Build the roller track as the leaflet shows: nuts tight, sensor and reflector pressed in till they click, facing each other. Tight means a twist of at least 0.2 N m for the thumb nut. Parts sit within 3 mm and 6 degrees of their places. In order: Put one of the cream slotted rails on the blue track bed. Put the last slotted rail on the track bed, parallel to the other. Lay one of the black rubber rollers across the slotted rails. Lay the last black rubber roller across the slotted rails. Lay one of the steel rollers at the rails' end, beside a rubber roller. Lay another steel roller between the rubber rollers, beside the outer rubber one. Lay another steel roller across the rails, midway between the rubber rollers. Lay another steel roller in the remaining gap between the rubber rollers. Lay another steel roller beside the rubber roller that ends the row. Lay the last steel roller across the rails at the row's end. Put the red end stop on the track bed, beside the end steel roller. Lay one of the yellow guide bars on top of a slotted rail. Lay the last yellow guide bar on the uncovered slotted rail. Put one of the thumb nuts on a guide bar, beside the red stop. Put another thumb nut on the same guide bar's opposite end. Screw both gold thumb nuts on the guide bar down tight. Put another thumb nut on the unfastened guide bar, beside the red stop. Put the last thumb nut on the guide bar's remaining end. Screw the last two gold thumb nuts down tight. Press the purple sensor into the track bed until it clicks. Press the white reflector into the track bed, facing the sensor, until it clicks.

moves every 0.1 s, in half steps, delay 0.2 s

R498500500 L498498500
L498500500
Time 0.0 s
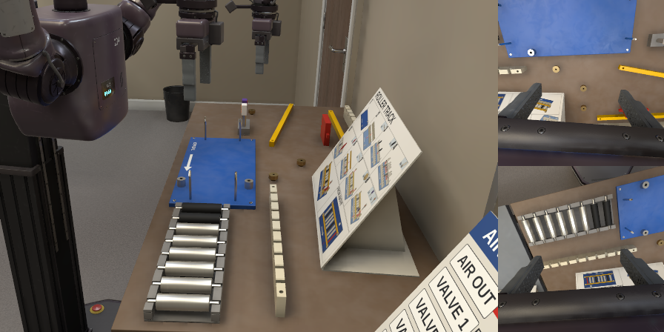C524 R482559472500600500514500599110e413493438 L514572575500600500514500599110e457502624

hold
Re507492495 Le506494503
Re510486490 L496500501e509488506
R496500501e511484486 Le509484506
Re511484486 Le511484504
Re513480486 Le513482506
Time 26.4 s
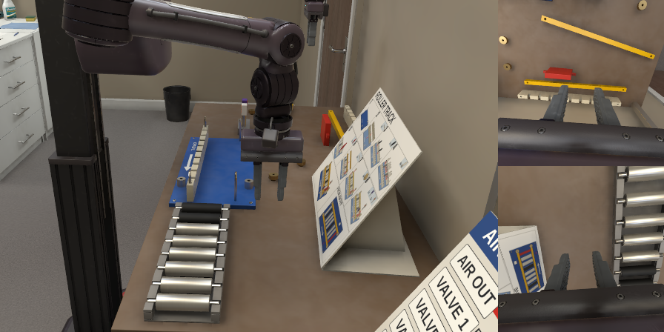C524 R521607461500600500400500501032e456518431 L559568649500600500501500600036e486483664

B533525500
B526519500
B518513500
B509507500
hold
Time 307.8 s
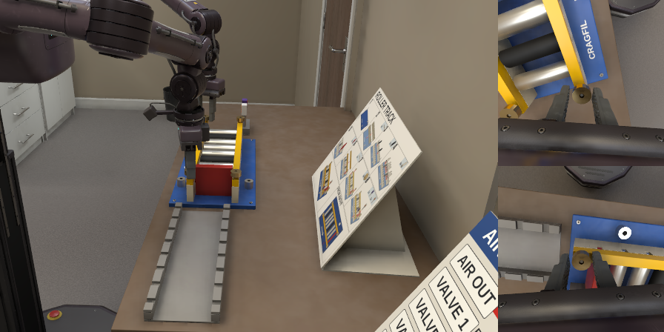C524 R472623515500600500474500597031e453527449 L473623614500600500406500533032e420518651

R496498499500392500500 L498498500500392500500e500506502
R498498498500392500500 L496498497500392498500
R498498498502392500500 L498496498500392498500
R496500497500392500500 L496498497500392500500
R498498498500400500500e503474517 L498498498500400500500
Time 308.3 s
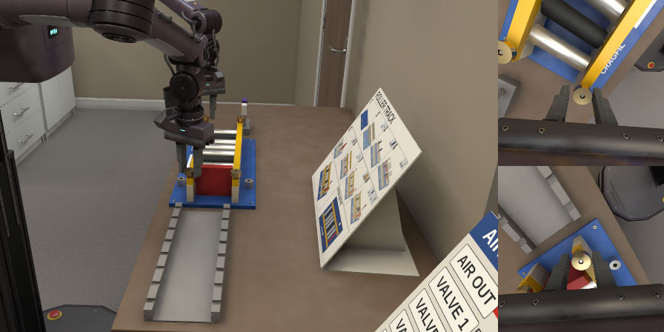C524 R472623515500600500405500531031e454519452 L473623614500600500421500439032e419521652

R498498500500438500500 L498500500502438500500
R498498498500478500500 L498498500500478500500
hold
R498498498500500500468 L497498495500500500468
hold
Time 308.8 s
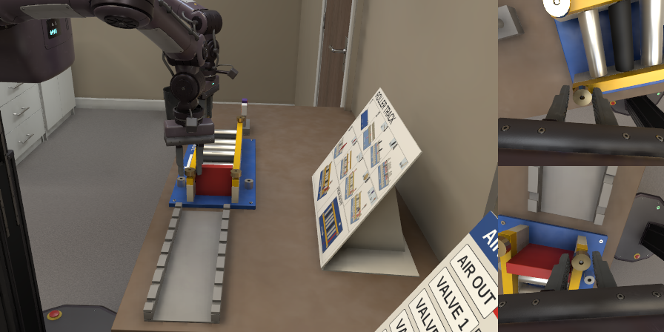C524 R472623515500600500404500472031e454515454 L473623614500600500468500405032e418522652

L498498498
hold
hold
hold
R498500498500508498500 L498498500502508500500
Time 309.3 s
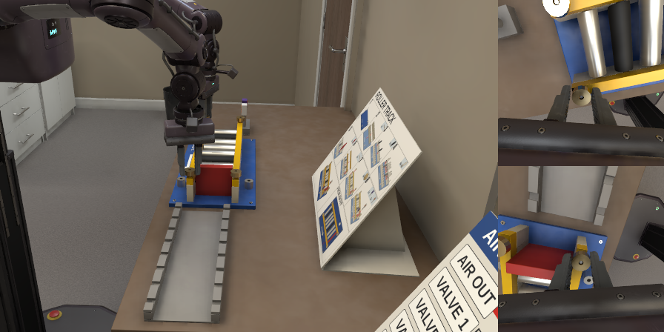C524 R472623515499600500404499472024e454515454 L473623614500600500468500405025e418522652

R498500498500548498500 L498498500500546500500e507490495
R498500498500588500500 L498498500500586500500
R498500498500604500500 L498498500500606500500
R498500498500608498500e498526489 L498498500500610498500
R498500498500608498500 L500498502500608498500
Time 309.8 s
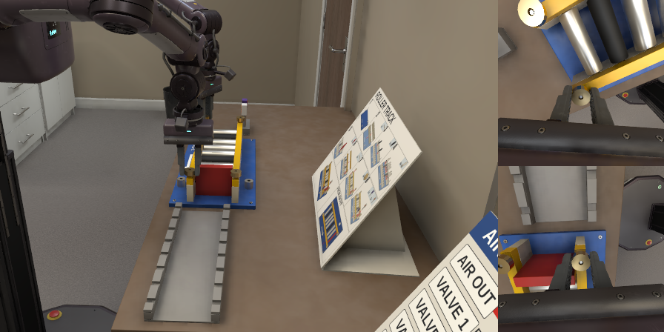C524 R472623515500600500401500517024e453520451 L473623614500600500430500428025e419521652

R498500498500608500500 L500498502500608500500e509486496
R498500498500608500500 L500498502500610500500
R500500498500602500510 L500498502500602500510
R500500498500566500508 L500498502500564498507
L500498498
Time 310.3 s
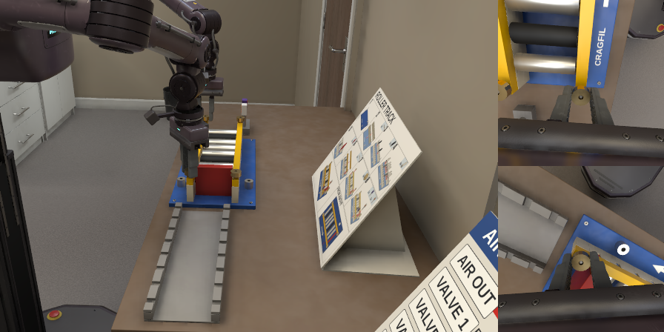C524 R472623515500600500462500593025e453527449 L473623614500600500402500522026e420518651

L498498498502504500500
hold
hold
L498498498
hold
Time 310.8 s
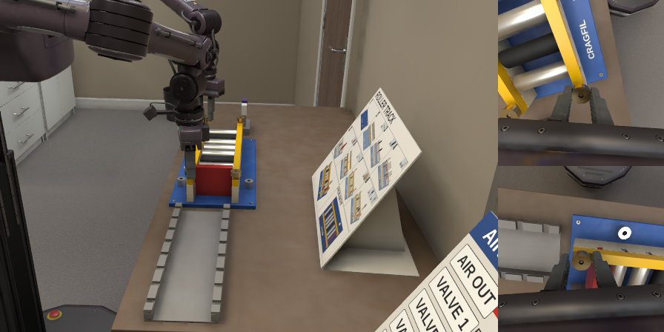C524 R472623515500600500481500598032e452528449 L473623614500600500408500540032e420518651

R496498499500494500500 L496498497500492500500
R496498499500454500500e504486509 L496498497500454500500
R498498498500412498500 L498498500500414500500e505504497
R498498498500396500500 L498498500500396500500
R496498497500394500500e504474511 L498496498500392500500
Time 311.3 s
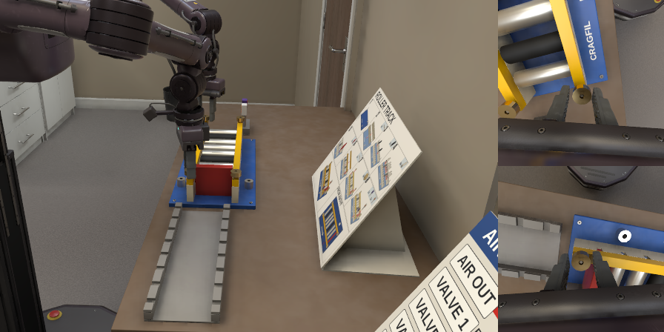C524 R472623515500600500458500591032e453525449 L473623614500600500401500517032e420519651

R496498497500392500500 L496498497500392500500
R498498498500392500500 L496498497502392500500
R498500500500392500500e504472513 L496498497502392500500
R498500500500400500500 L498498498500400498500
R498498498500438500500 L498498500500438498500
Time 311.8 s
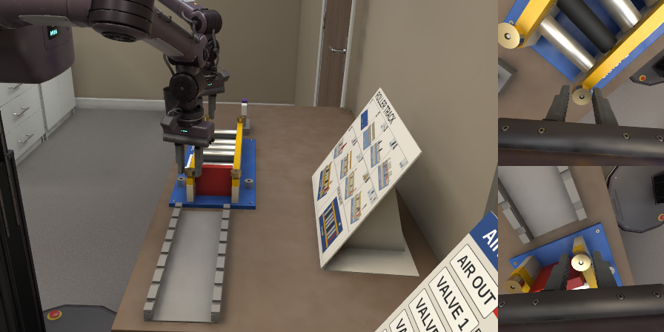C524 R472623515500600500401500511032e454518452 L473623614499600500435500424032e419521652

hold
L498498498
R498500498500500500468 L498498498500500500468
hold
hold
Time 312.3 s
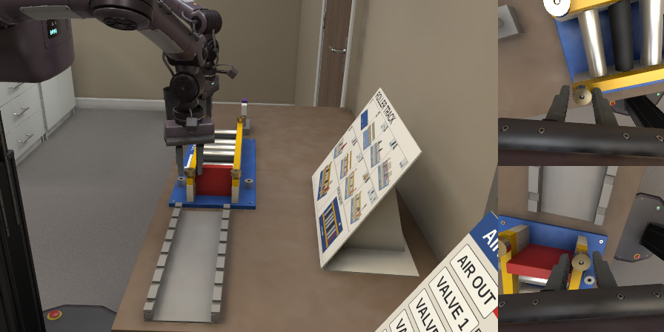C524 R472623515500600500404500473032e454516453 L473623614500600500468500405032e418522652

hold
hold
hold
R498498498502508498500 L498498500502508500500
R498498498500546498500e499508494 L498498500502546500500
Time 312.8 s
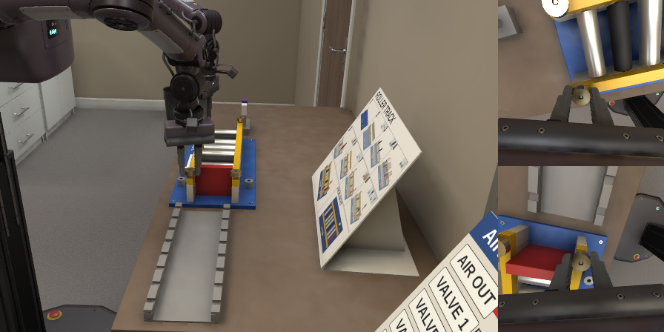C524 R472623515500600500404500473025e454516454 L473623614500600499468500405025e418522652

R498498500500588500500 L498498500500588500500e509490494
R498498500500606500500 L498498500500606500500
R498498498500610500500 L498498502500610498500
R498500498500610500500e498526491 L500498502500612498500
R498500498500610500500 L500498500500612500500
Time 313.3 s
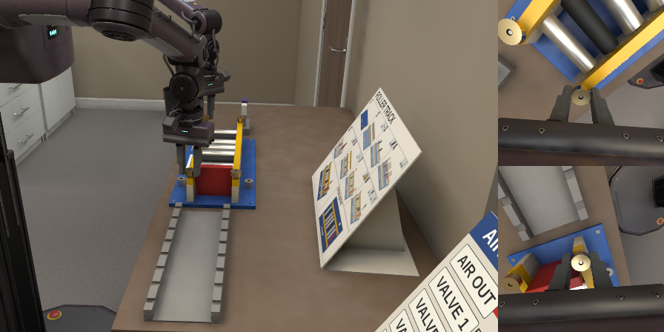C524 R472623515500600500411500546025e453522451 L473623614500600500412500452026e419520652

R498500498500610500500 L500500498500612500500e511486494
R498500498500602500500 L501498496500604500500
R498500498500564500500 L500498498500564500500
R498500498500524500500
L498498498
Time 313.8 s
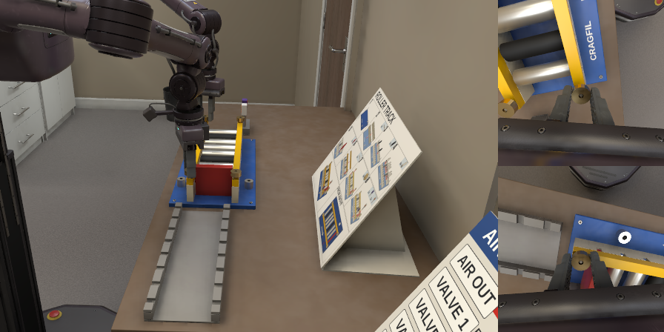C524 R472623515500600500479500598025e452528449 L473623614500600500408500538026e420518651

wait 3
R498500498500500500510 L498498498500502500510
R498500498500500500506 L498498498500502500506
hold
L498498498
hold
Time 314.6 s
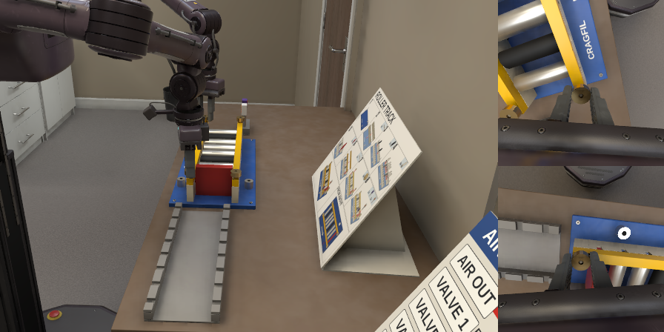C524 R472623515500600500481500598025e452528449 L473623614500600500408500540035e420518651

hold
hold
hold
hold
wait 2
L496498497
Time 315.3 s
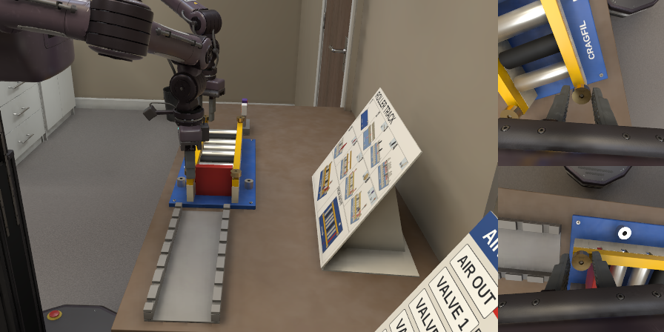C524 R472623515500600500481500598031e452528449 L473623614500600500409500540031e420518651

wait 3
R498498498500462500500
R498498498500424500500e504482509
R496498497500412500500
R498498500502412500500
R496498499502410500500e502474511
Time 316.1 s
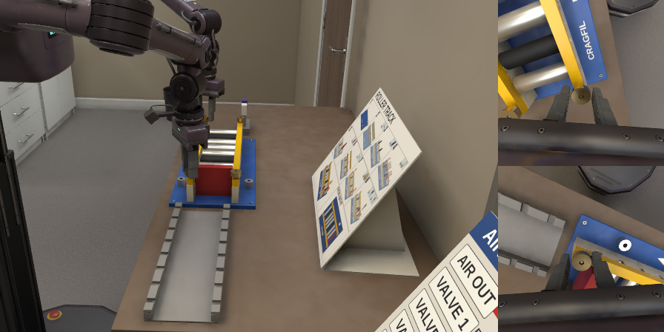C524 R472623515500600500440500580031e453525450 L473623614500600500408500540031e420518651

R498498498500410498500
R498498498500410498500
R496500497500418500500
R498500498500450500500
R498498498500482500500
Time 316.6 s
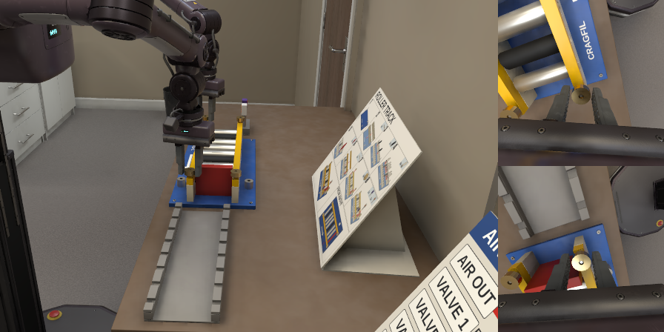C524 R472623515500600500400500508031e454519452 L473623614500600500408500540031e420518651

hold
R498498500500500500469
hold
hold
hold
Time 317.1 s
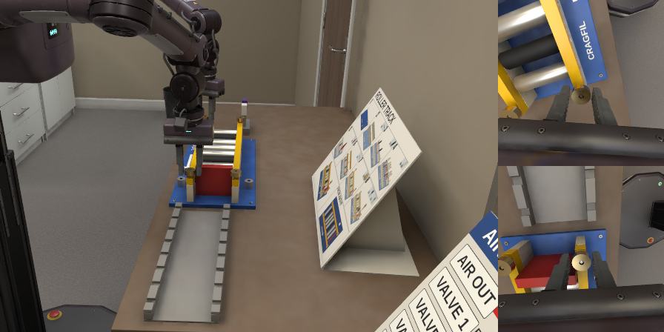C524 R472623515500600500400500500031e454519452 L473623614500600500408500540031e420518651

hold
hold
R498500498500508500500
R498500498500540500500e500508498
R498500498500572498500
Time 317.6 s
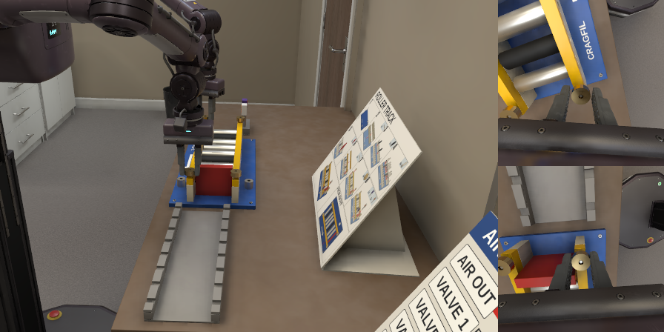C524 R472623515500600500400500502024e454519452 L473623614500600500408500540031e420518651

R498500498500588498500
R498500498500592500500e499520496
R499500496500592500500
R498500498500592500500
R498500498500592500500
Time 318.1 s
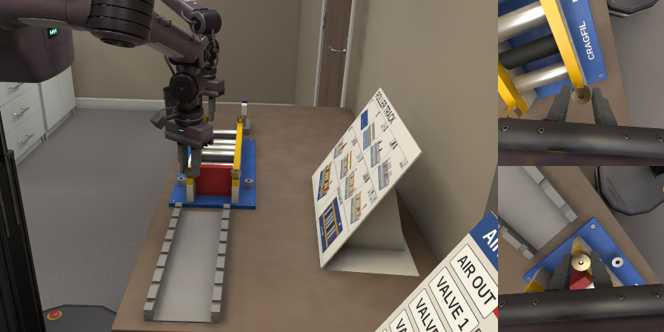C524 R472623515500600500430500572026e453524450 L473623614500600500408500540031e420518651

R498500498500584500500e498518498
R498500498500552500500
R496500497500520500500
hold
hold
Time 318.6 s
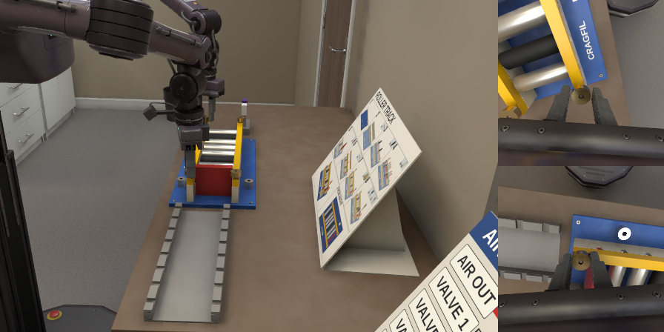C524 R472623515500600500480500598025e453528449 L473623614500600500408500540031e420518651

hold
hold
R496500497500500500510
R496500497500500500506
hold
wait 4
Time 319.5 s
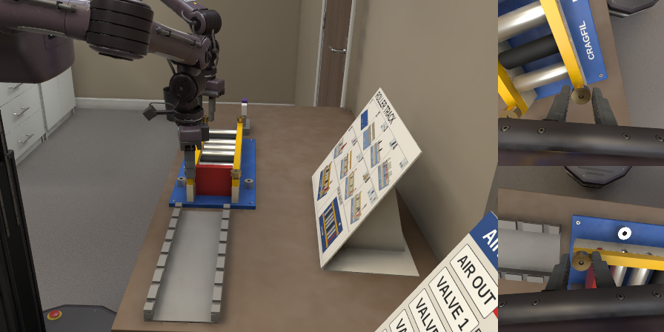C524 R472623515500600500481500598031e452528449 L473623614500600500408500540031e420518651

hold
R498470498 L498470500e500486498
R499442492e499462492 L502444502500498500509
R498432465e489438470 L518436524500488498500
R498440433e476424451 L536446549502476500500
R500464409e465440437 L551470568502468500500
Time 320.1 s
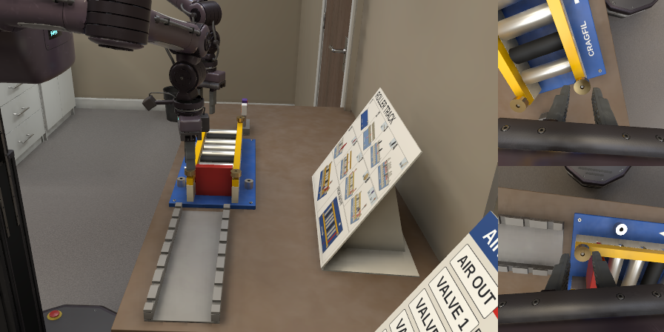C524 R472613512500600500481500598031e451520445 L475614617500600500407501537031e417515652

R501486394e456468429 L561494578500464500500
R500496388e447490421 L562508583500462500500
R500496388e443498424 L562506583500462500500
R500494390e441500432 L560504582502462500500
R498494390e440498440 L559504580502464498500
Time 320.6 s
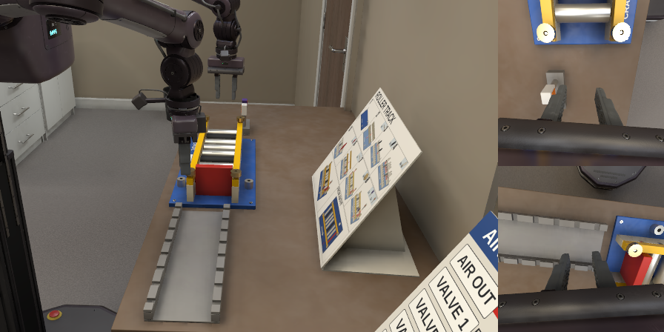C524 R473608484500600500481500598031e437511424 L492612638499600499400499503040e423515649

R498496390 L547504564500472498500
R499496394 L532502545500474498500
R500498413 L516500523502452498500
R499498437 L503498507502426500500
R498498467 L498498502502414500500
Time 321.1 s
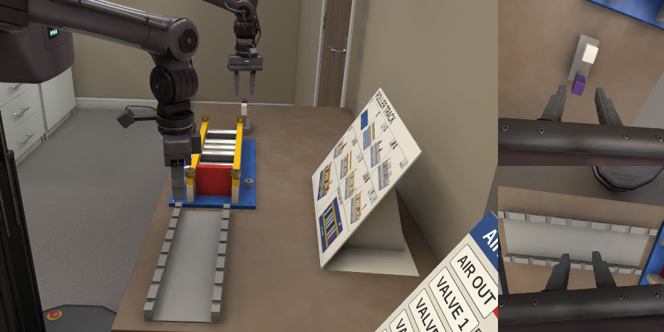C524 R473607456500600500481500598031e420512410 L503613653500600500405500468040e434518641

L496500499502412498500
L496500499500412498500
L496500499500412500500
L498498500500410500500
L498498498500418500500
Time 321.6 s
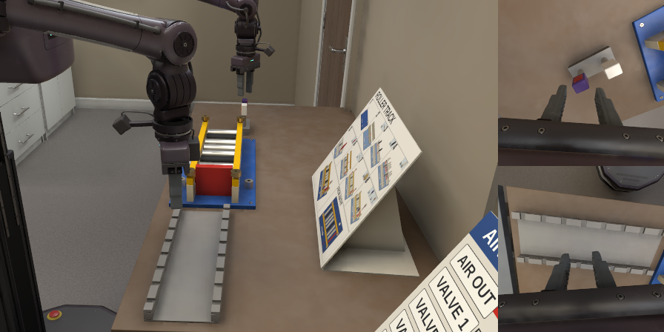C524 R473607452500600500481500598031e418513408 L503613654500600500461500408040e433522642

L496498499500450500500
hold
L496498499500498500500
hold
hold
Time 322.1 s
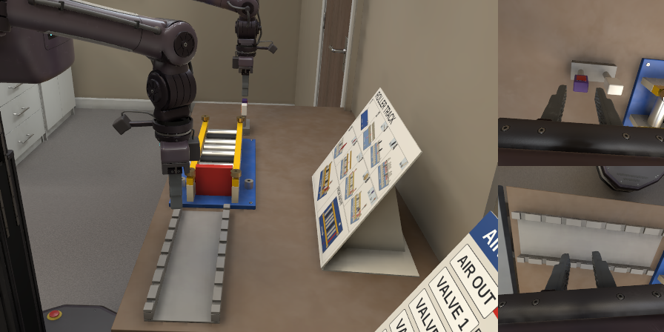C524 R473607452500600500481500598031e418513408 L504613654500600500499500400040e433523642

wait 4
L496512499
L496526499
R500498500 L496534497
L496532497500502498500
L496530497
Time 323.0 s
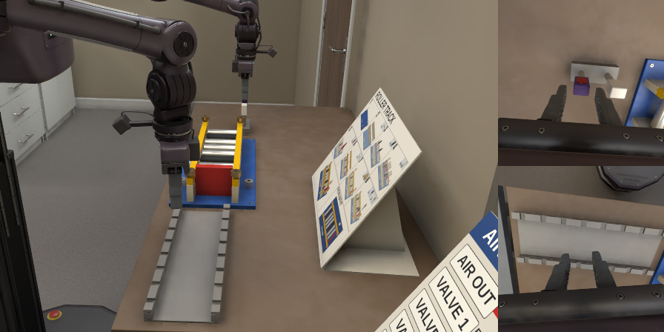C524 R473607452500600500481500598031e418513409 L504618654500600500499500400040e434526641

L496524499
R496500497 L496514499
hold
L496498497
L496498497500500500460
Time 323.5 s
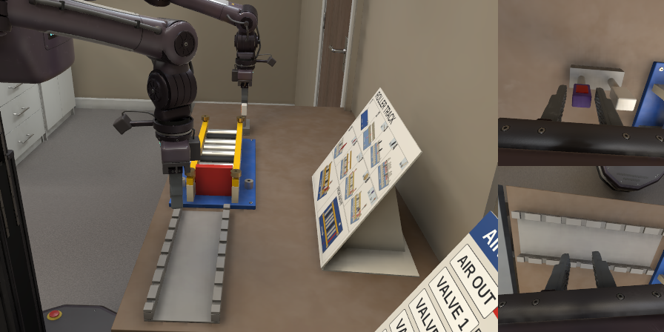C524 R473607452500600500481500598031e418513409 L503624654500600500498500400040e434528640

hold
hold
hold
hold
hold
hold
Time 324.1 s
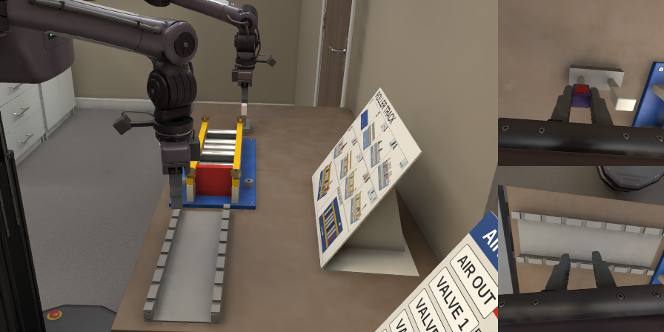C524 R473607452500600500481500598031e418513409 L503624654500600500498500400023e435528640

hold
L496470499
L496438497
L497410493e497452506
L492398486e493438505
L486404463e487434506
L477426439e484452507
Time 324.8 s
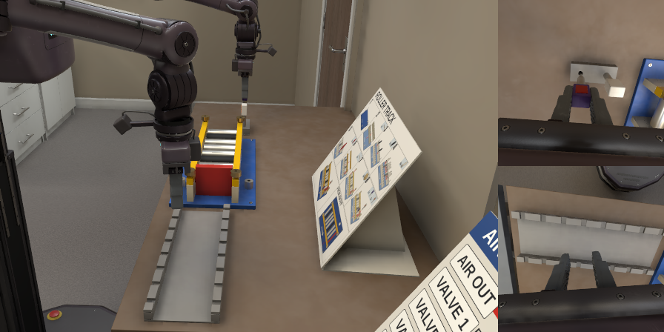C524 R473607452500600500481500598031e418513409 L503609653501600500498500400023e431518643

L471458415e484468507
L465486402e489478504
L463500394e498490500
L463502394e505500497
L465504394e512494490
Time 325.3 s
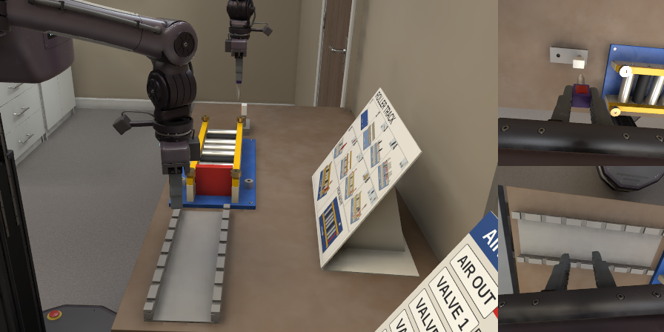C524 R473607452500600500481500598031e418513409 L497596632500600500498500400023e425509646

L465506394e520484481
L464506396e524488478
L464504396e531494473
L465506394
L464506396
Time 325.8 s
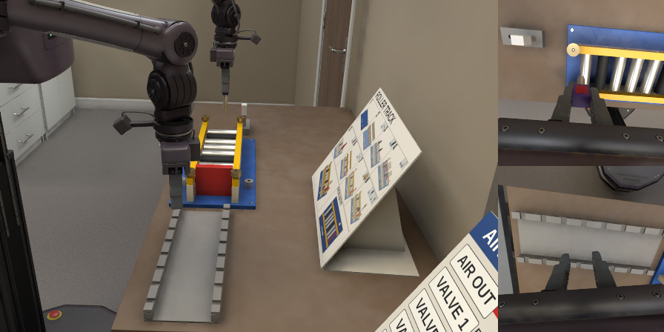C524 R473607451500600500481500598031e418513409 L487598603500600500499500400023e430507643

L464506396
L464506396e547480442
L464506396e549478432
L464504396e547492433
L464506396
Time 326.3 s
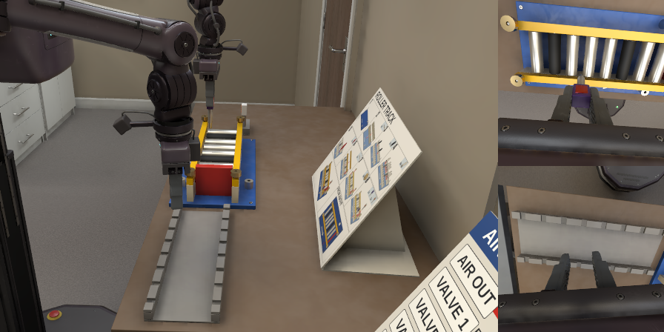C524 R473607451500600500481500598031e418513409 L478600574500600500498500400023e441504630

L466506398
L464506398
L465510402
L471530415
L475550434e524528427
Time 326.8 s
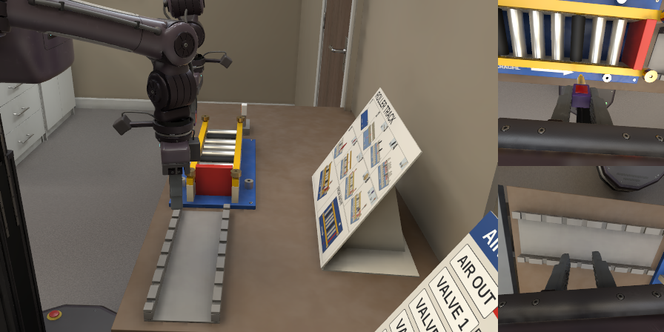C524 R473607451500600500481500598031e418513409 L468602545500600500498500400023e452506609

L484556465
L494550489
L498530502
hold
hold
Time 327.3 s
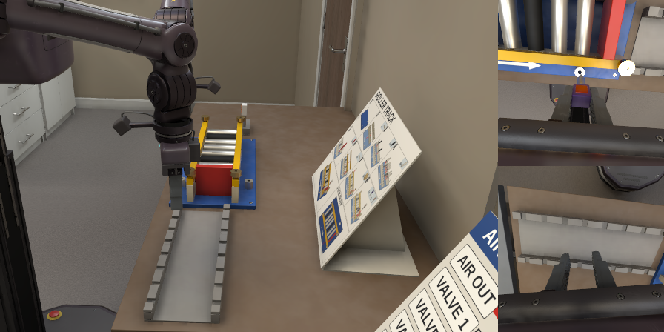C524 R473607451500600500481500598031e418513409 L464615532500600500498500400023e456513598

hold
hold
hold
L499500504
L501500506
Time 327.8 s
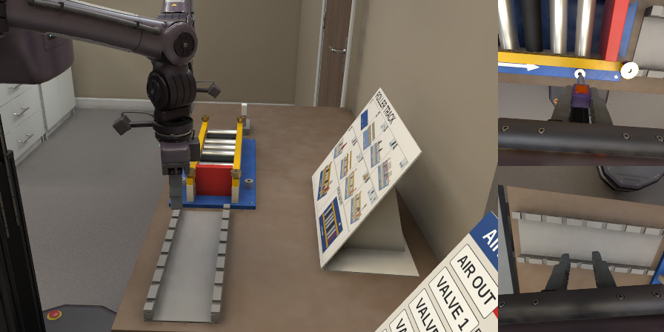C524 R473607451500600500481500598031e418513409 L464615532500600500498500400023e456513598

hold
L498498502
hold
hold
L498504502500498500500
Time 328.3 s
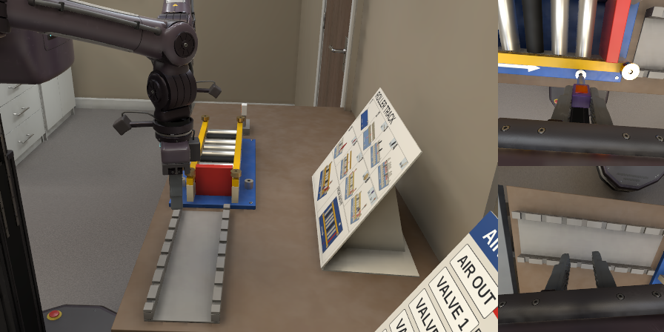C524 R473607451500600500481500598031e418513409 L464615533500600500498500400023e456514599

L497510504
L497510504
L498508502
L498508502
L498508502
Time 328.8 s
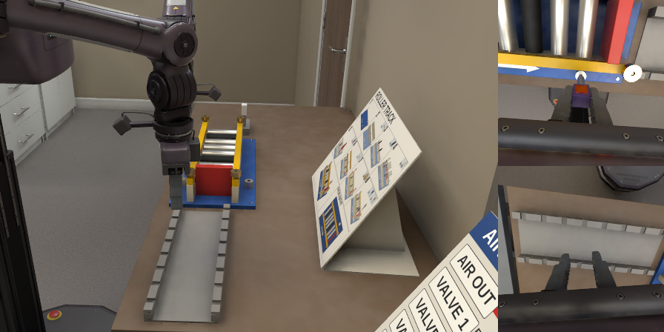C524 R473607451500600500481500598031e418513409 L464618533500600500499500400023e456515598

L498506502
hold
hold
hold
L498504502
L498512502
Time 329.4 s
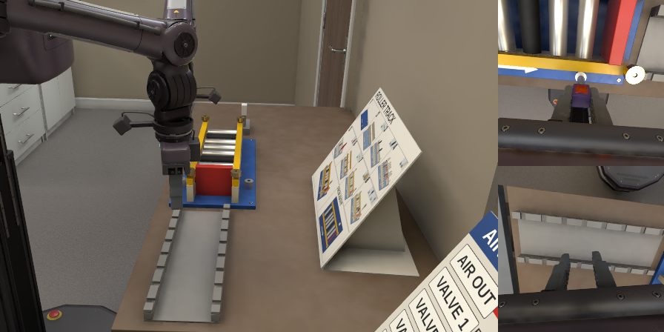C524 R473607451500600500481500598031e418513409 L464619533500600500499500400023e457516598

L498516502
L498516502
L498516502
L498522502
L498524502
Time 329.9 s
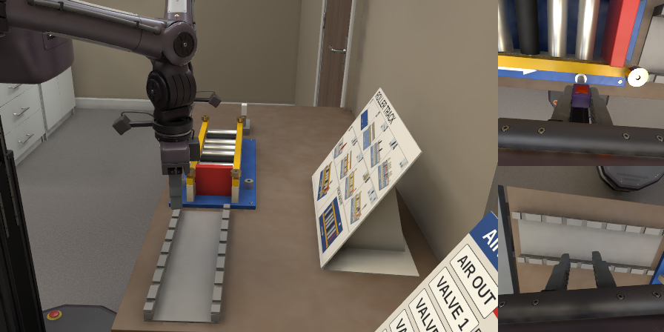C524 R473607451500600500481500598031e418513409 L464622533500600500499500400023e457517597

hold
hold
L498516502
L498508502500500500500
L498500502
